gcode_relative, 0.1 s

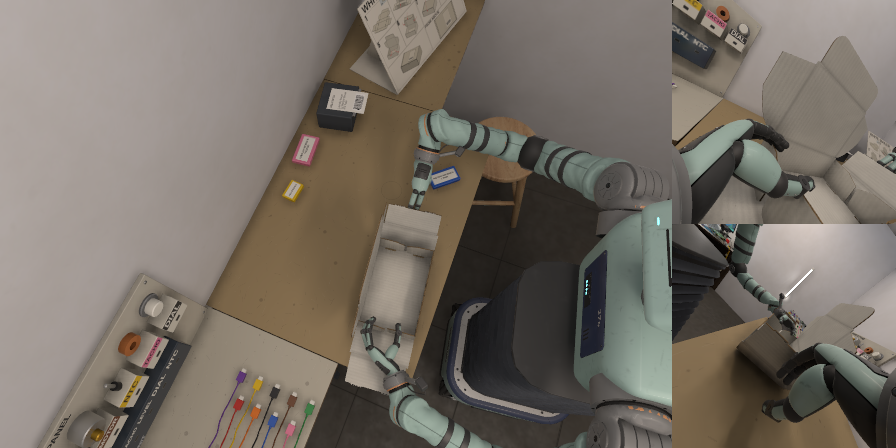R 466 -241 904, 3 29 -96, 13 95 29, 32, tips 13 17 105, 18 61 105, 3 62 105. L 482 95 885, -1 -99 -14, -99 2 -13, 49, tips 21 -11 105, 19 -71 105, 9 -74 105. Base. Camera 480 263 1977, 16 -34 -93, -97 -25 -8

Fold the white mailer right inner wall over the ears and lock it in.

T1 G91 G1 X1.9 Y14.1 Z2.5 A1.5 B-0.1 C-0.2 S17.3
T1 M100 (thumb) 1.0 12.6 -3.0
T1 M100 (index) -0.5 -9.1 -1.5
T1 M100 (middle) 0.0 -5.7 -1.5
T2 G91 G1 X0.0 Y0.3 Z-0.1 A0.0 B0.0 C0.0 S53.9
